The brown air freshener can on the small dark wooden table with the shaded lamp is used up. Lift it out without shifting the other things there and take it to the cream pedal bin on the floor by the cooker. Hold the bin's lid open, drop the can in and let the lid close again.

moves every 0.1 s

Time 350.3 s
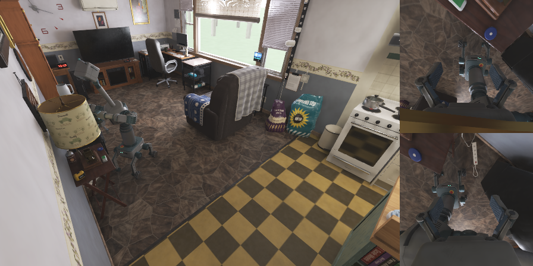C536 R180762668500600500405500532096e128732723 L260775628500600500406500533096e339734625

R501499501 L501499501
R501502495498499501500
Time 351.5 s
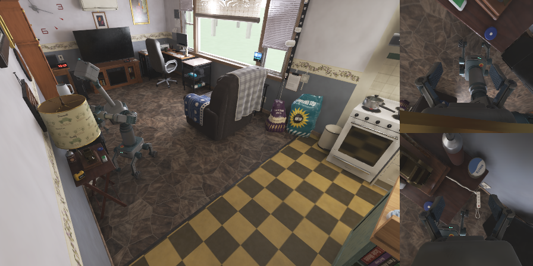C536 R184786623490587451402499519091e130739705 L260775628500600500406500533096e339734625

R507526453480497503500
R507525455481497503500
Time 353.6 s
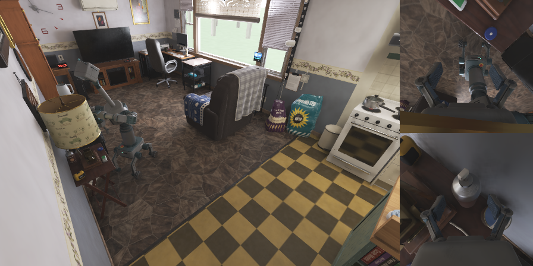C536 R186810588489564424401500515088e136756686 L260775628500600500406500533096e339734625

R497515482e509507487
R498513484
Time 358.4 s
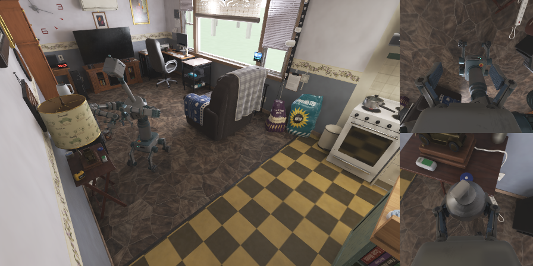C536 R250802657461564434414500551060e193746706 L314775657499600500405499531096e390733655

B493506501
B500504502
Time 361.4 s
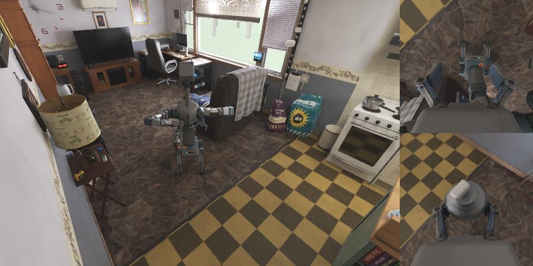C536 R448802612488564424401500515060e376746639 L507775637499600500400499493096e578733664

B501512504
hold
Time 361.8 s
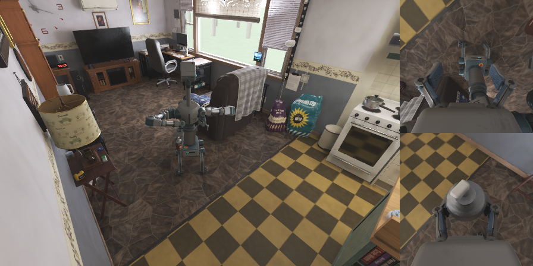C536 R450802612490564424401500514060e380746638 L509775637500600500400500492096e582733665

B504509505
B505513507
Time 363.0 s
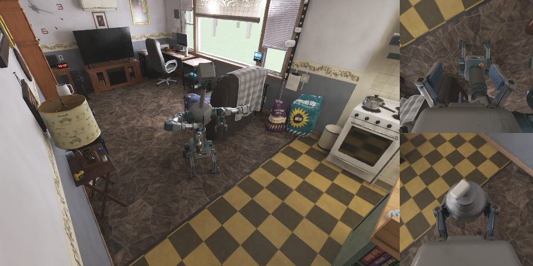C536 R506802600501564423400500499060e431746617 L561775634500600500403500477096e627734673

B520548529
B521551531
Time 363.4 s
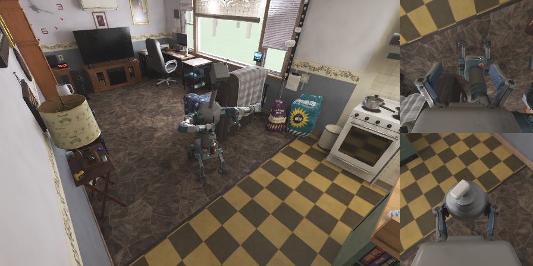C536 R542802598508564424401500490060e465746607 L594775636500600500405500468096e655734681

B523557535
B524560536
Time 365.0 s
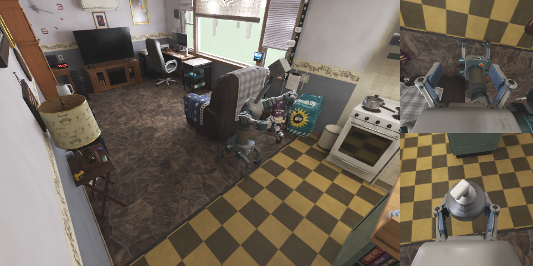C536 R726801639543564436417500444060e651746609 L753775697500600499431499427096e785733763

B529570543
B528569542
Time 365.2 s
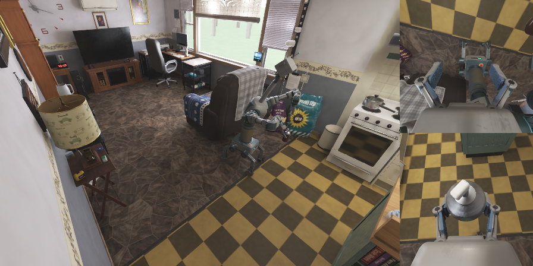C536 R748802649547564439421500439060e675747615 L771776709500600500436500423096e798734777

B527568540
B526567539
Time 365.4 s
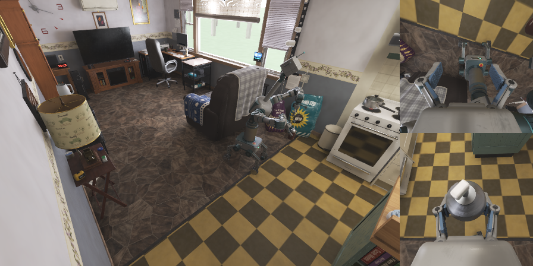C536 R768803661551564442425500434060e697746624 L787776722500600500441500419096e811734793

B526567540
B526565539
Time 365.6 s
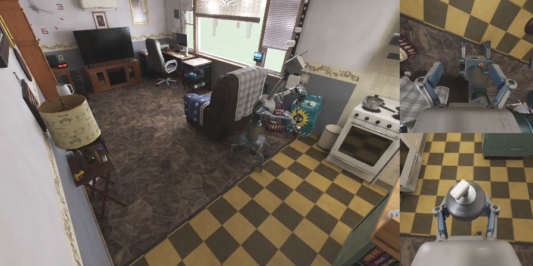C536 R787802675554564445429500430060e719746633 L802775737500600500446500416096e822733810

B525563538
B525560537
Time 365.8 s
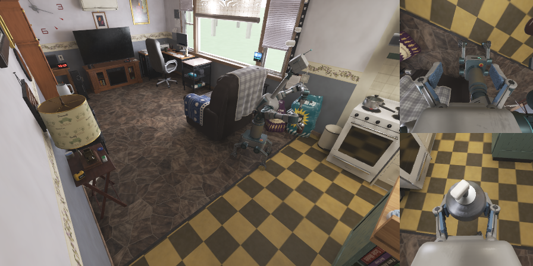C536 R804802689557564448433500426060e739746644 L816776752500600500451500413096e831734825

B524558536
B523556535
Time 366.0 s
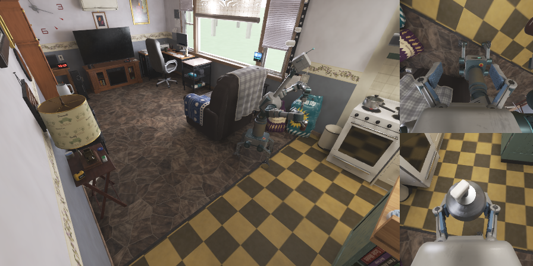C536 R819802703560564451437500422060e757746654 L828775766500600500455499410096e839733841

B522554533
B522551531
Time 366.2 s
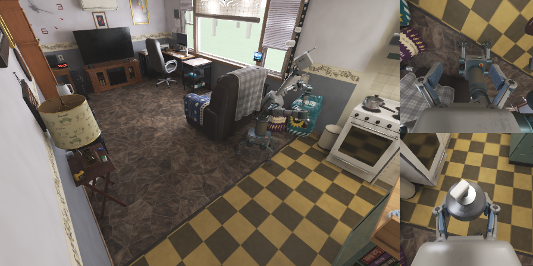C536 R833802716562564454441500419060e773746664 L838775780500600500460499408096e846733855

B521549530
B519546528
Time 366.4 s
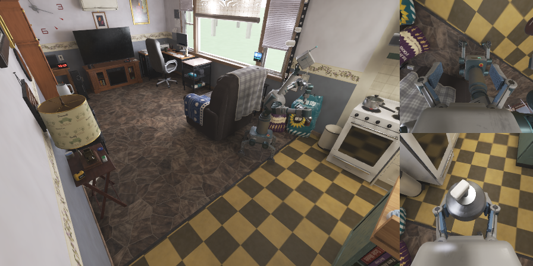C536 R844802729564564457444500417060e788746675 L847775793500600500464499407096e852733868

B518544526
B517541525
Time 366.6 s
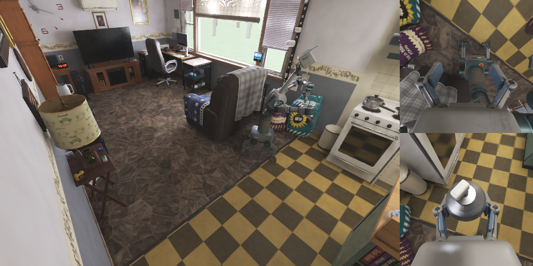C536 R854802741565564460448500415060e800746684 L854775805500600499468499405096e856733881

B516538523
B514534521
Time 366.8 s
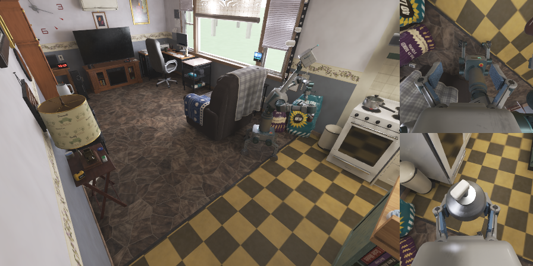C536 R862802751567564462451500413060e810746693 L861775815500600499471499404096e860733891

B513531519
B512527517
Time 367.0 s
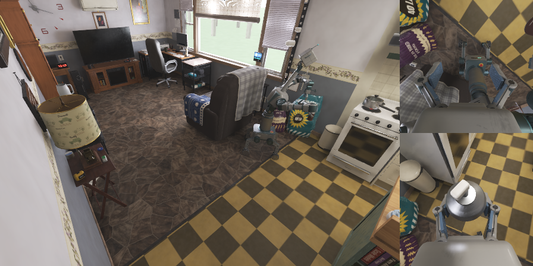C536 R868802760568564464453500412060e819746701 L865775824500600499474499404096e862733900

B511524515
B509521513
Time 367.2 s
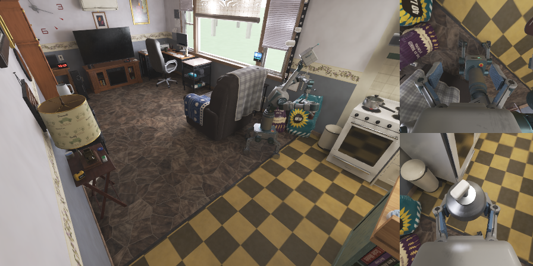C536 R873802766569564465455500411060e825746707 L868775830500600500476499403096e864733907

B508518511
B506514509
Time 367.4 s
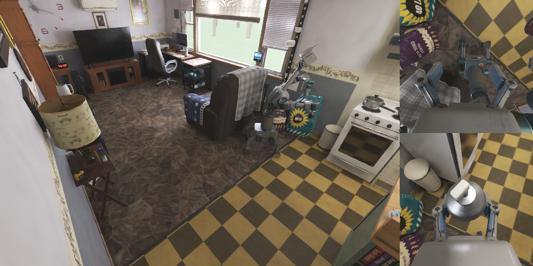C536 R876802771569564466456500410060e830746712 L871775835500600499477499403096e865733912

B505510506
B503507504
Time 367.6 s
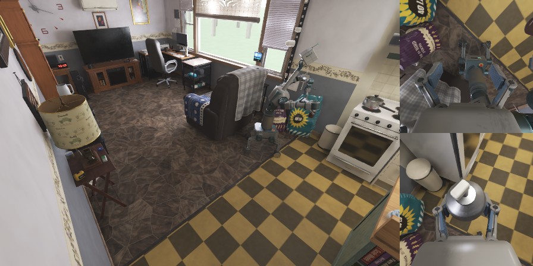C536 R878802774569564467457500410060e832746714 L872775837500600499478499402096e866733916

hold
hold
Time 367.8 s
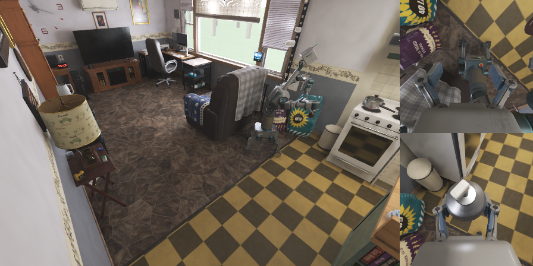C536 R879802775569564467457500410060e833746715 L872775838500600499478499402096e866733917

hold
hold
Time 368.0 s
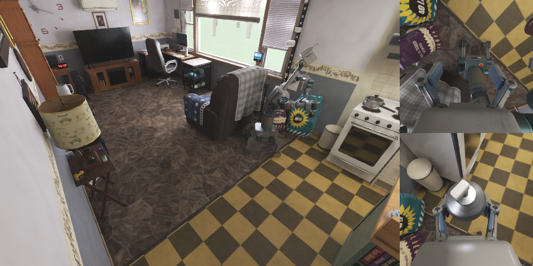C536 R878802774570564467457500410060e833746715 L872775838500600500478500402096e866733917

hold
hold
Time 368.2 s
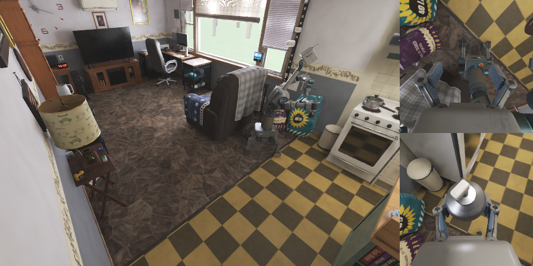C536 R878802774570564467457500410060e833746715 L872775838500600500478500402096e866733917

R499500500 L499500500e505509499
R499507500e504519496 L499507500e515529494
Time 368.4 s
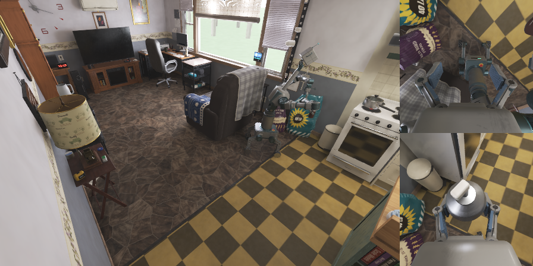C536 R878803774570564467457500410060e834746715 L872776838500600500478500402096e867734917

R499516500500500501500e508536494 L500517499501500501500e524551490
R500524500e511544494 L502525499501500502500e527562488
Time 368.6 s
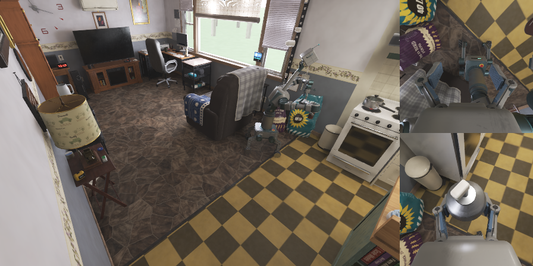C536 R878808774569565468457500410060e835754714 L872781838499600500478500402096e871744915

R501525500e511544495 L501525500e524560487
R500519500500500500500e509537496 L499520500e518549489
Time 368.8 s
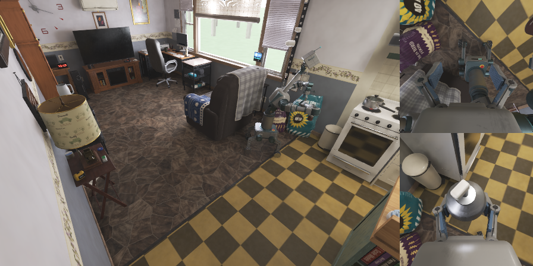C536 R879814774569565468457500410060e838763714 L873787838498600500478500402096e877758913

R498513500e508529497 L498514500e514540490
R497514500e509530498 L498515500e514539489
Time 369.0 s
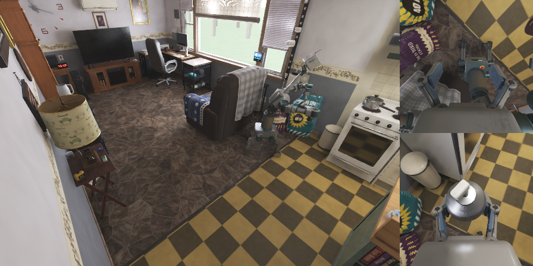C536 R878817774569565468458500409060e839769713 L872790838499600500478500402096e880766911

R499516500500500499500e510534498 L498517500500500500500e513536491
R500511500e511532499 L498512500500500499500e510525493
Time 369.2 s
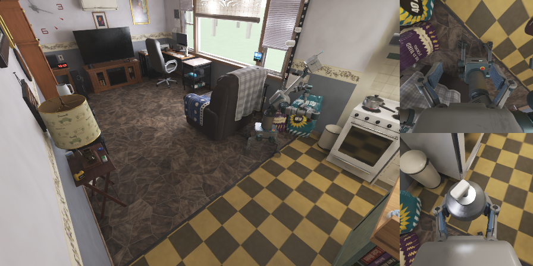C536 R879821774569565468458500409060e842777713 L873794838498600500478499402096e882774909

R498501501499500498500e507521500 L497502500500500498500e507511496
R498495501
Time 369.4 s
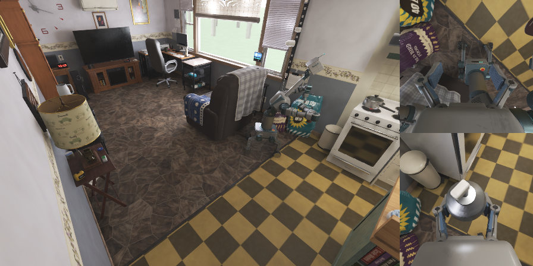C536 R879821774570564468458500409060e844781713 L873794838500600500478500402096e884776908

hold
hold
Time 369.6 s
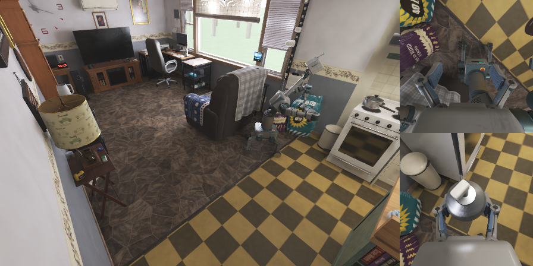C536 R878820774570564467458500409060e844781713 L872794838501600500478500402096e884775908

L500501500
hold
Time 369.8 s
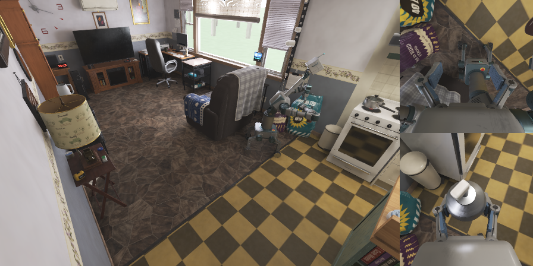C536 R879821774570564467458500409060e844781713 L872794838500600500478500402096e884776908

L501506502502501498500e499500503
L506516504505503496495e498498506
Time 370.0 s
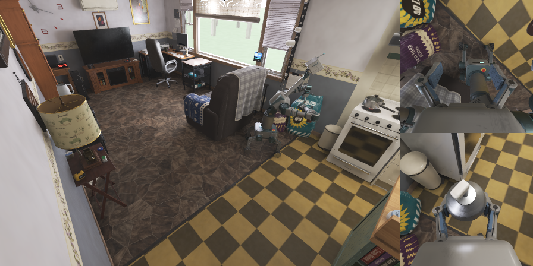C536 R878821774570564467458500409060e844781713 L873796838502600502477502403096e884775908

R499499500 L511528507508505493500e496494509
L515537509510506491491e495491510
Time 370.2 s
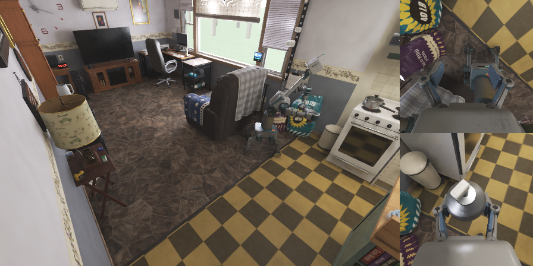C536 R879821774570564467458500409060e844781713 L876804840508599509473510404089e883774910

L517541510512507490500e495486505
L518544509513507489495e498487498
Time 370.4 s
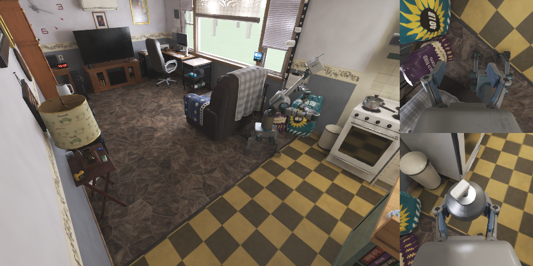C536 R878821774570564467458500409060e843781713 L880813842516597517470521407084e882770911

L518546507513508488500e500485491
L518547506513508488495e502485482
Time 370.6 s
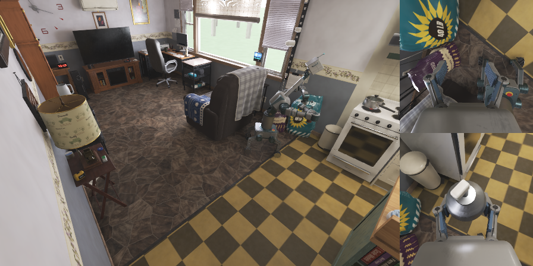C536 R878821774570564467457500409060e844782713 L884824844525593526467533412079e881767909

L518546505514508487500e507496473
L516546502515508487495e510501462
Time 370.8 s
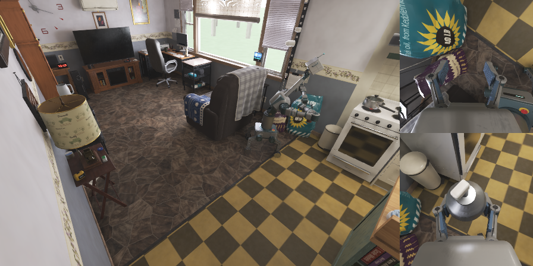C536 R878821774570564467457500409060e844781713 L888834845535587534465546418074e883765904

L516548500515508487500e511508454
L516547498515509486495
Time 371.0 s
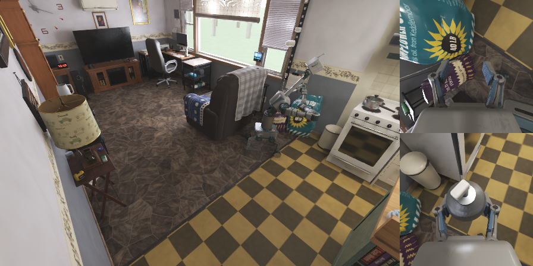C536 R878821774570564467457500409060e844781713 L892845845545579541466558426068e885766894

L514548495516509487500
L514548492516508487495
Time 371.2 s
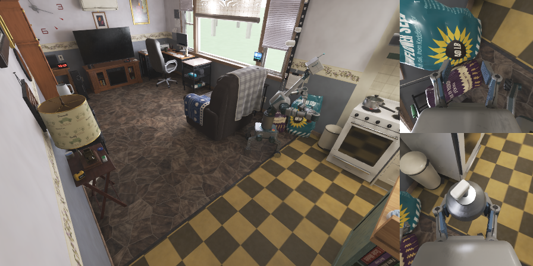C536 R879821774570564467458500409060e844781713 L895856844555569548467570436063e887772884

L512547489516508486500
L511546487517509486495
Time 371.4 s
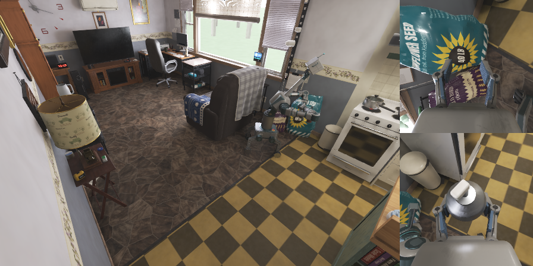C536 R878821774570564467457500409060e844781713 L898863842562560551470578445060e888781872

L510546483517509486500
L508546480517509486495
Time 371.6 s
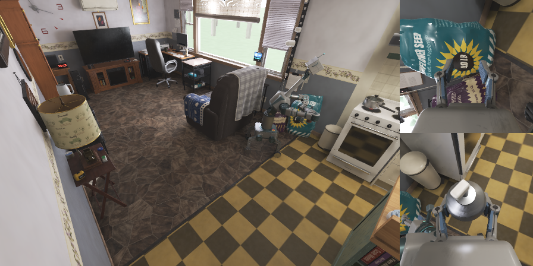C536 R878821774570564467458500409060e844781713 L901876838572542555477589461053e886791860

L505544475517508487500
L504541471518508487495e468565457
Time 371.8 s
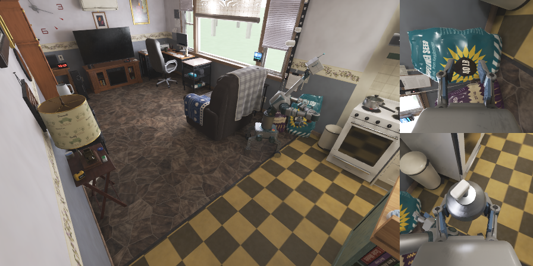C536 R878821774570564467458500409060e844781713 L903886833579528555484595475048e881803849

L502537468517508488500e465571474
L499534469515508489495e462571486
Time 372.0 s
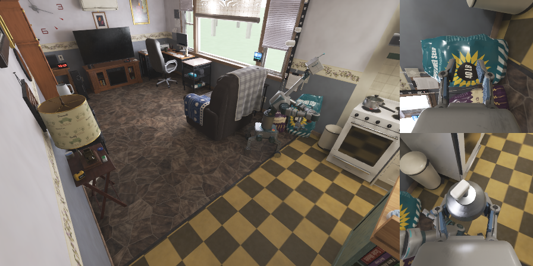C536 R878821774570564467458500409060e844781713 L904894826583513553492599488043e874817842

L497527475512506491500e463559491
L497519481509505494500e468544494
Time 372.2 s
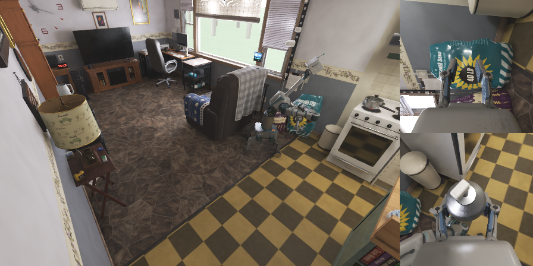C536 R878821774570564467458500409060e844781713 L904899821586503551498600497040e866830840

L498509489505503497500e479525497
hold
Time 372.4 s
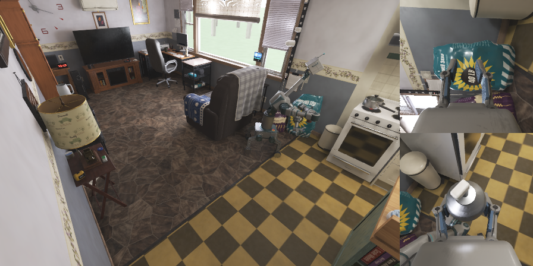C536 R878821774570564467458500409060e844781713 L904901819587500550500600500040e861836840

hold
L498500500
